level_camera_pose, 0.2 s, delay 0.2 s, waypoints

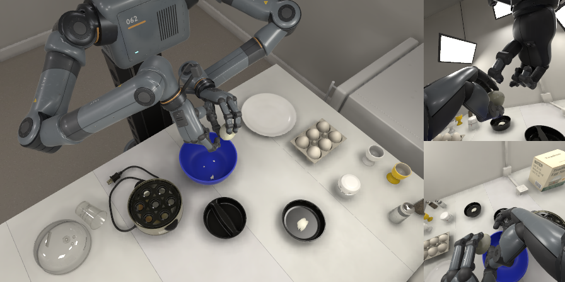R 14 671 476, 61 72 33, 6 37 -93, 25, tips 17 18 108, 27 75 109, 6 44 74, -13 40 67. L 43 692 494, 26 51 -82, -57 77 29, 35, tips 17 -20 123, 26 -70 124, 6 -72 124, -14 -42 57. Camera 898, 1 83 55, 100 -1 0
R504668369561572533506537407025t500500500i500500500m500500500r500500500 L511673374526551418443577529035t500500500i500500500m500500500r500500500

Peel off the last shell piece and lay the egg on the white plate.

R506670370564572527502534406024i499500500 L511673374526551418442576529020t501486498i499505499m499508498r500501500
